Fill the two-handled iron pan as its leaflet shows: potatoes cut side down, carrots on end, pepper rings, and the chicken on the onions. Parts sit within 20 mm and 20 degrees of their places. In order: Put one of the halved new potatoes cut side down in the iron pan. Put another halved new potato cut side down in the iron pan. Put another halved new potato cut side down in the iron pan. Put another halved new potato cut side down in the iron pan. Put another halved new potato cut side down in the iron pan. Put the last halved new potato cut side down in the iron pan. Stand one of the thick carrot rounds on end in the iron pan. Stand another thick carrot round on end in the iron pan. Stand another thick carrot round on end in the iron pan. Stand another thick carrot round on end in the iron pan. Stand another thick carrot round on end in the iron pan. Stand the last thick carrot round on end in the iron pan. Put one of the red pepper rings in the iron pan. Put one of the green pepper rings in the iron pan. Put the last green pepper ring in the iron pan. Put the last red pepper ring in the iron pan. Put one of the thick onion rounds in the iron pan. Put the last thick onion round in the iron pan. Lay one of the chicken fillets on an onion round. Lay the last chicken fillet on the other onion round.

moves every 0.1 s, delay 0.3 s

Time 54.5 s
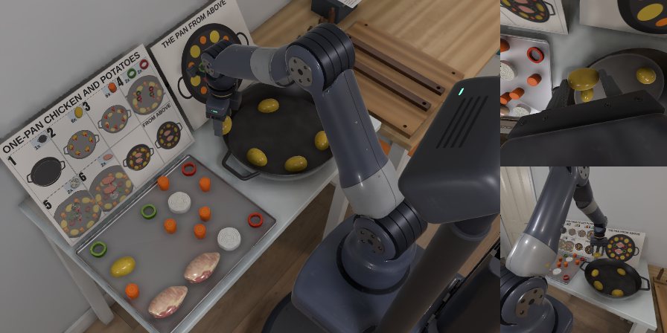C556 R491783474499600500526501597059e535674424

R505532504501500500500
R501523500
R501514499501500500509
hold
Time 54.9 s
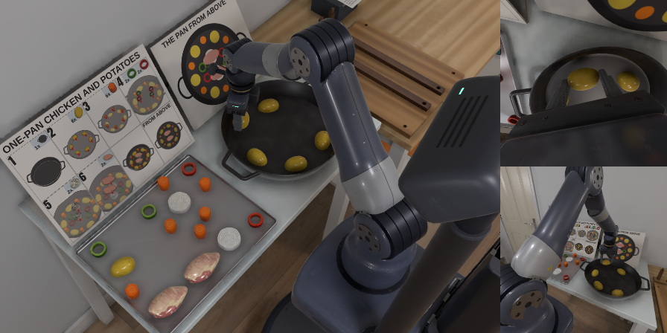C556 R499797483500600499522501598059e534681433

R501500499
hold
hold
hold
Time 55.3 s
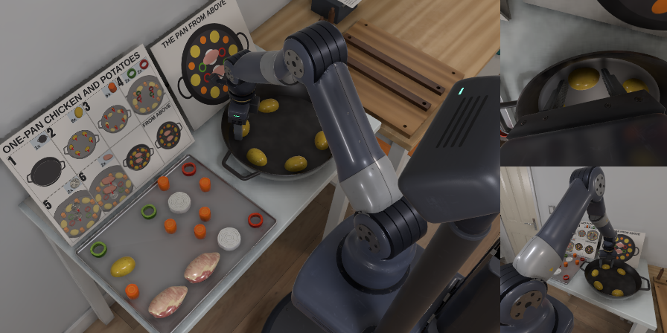C556 R499802483500600500522500597068e533683434

hold
hold
R500499499
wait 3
R501489499
R500478498
R496466492499499501500
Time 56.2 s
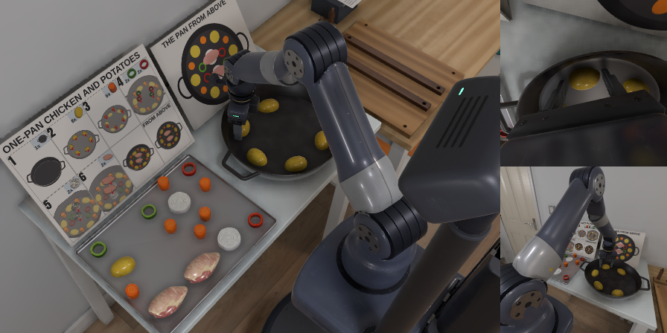C556 R499802483500600500522500597068e533683434

R491460485499497500489
R483468472500494500500
R476481461500492500500
R473491456500490500500
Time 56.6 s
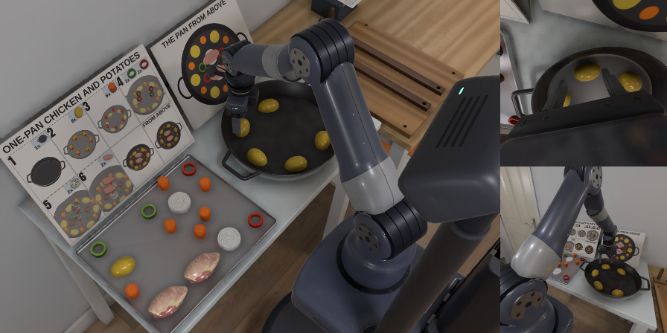C556 R495787478500600500519500598058e536676427

R472497455500489500500
R471499454500489500500
R471499454500489500500
R472500454499489501500
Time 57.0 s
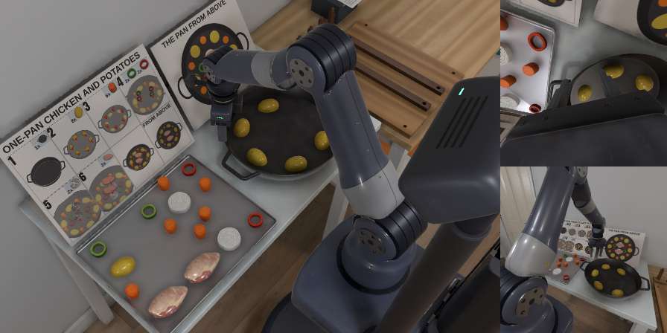C556 R483784459500600500504500600057e532671416

R472500454499489501500
R472499455500489500500
R472499455500488500500
R472499455499488500500
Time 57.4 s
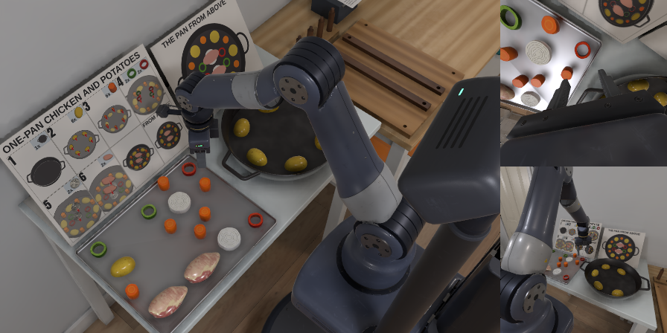C556 R471784441500600500489500599057e526670407

R472499455499489500500
R473499455500489501500
R472499455500489501500
R472499454499489500500
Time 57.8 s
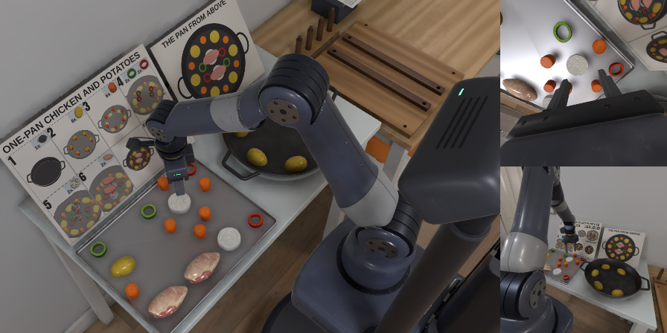C556 R458784422501600500472500596057e520672398

R472500455499489500500
R472501455500489501500
R472502455500489501500
R474506457499490500500
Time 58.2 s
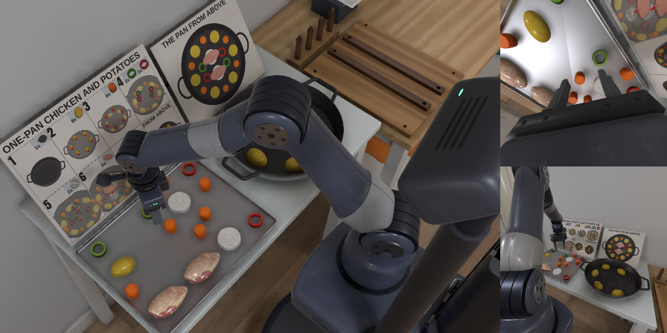C556 R443784399500600500454500589057e513675389

R477510464499492500500
R485512476
R493511487500498501500
R498506496
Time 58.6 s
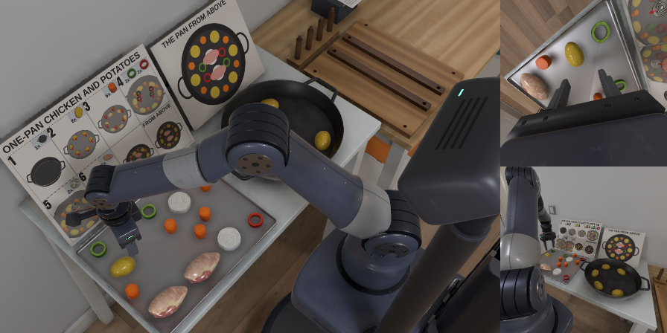C556 R433786384501600500443500582057e505683380

hold
R501499501
hold
hold
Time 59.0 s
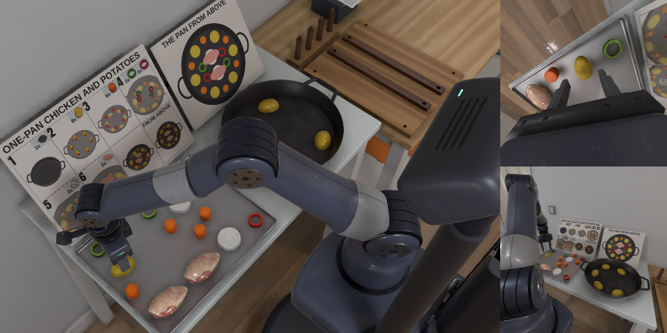C556 R431790380500600500442500581057e502685379

hold
hold
R502499501
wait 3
R501508499
R500517499
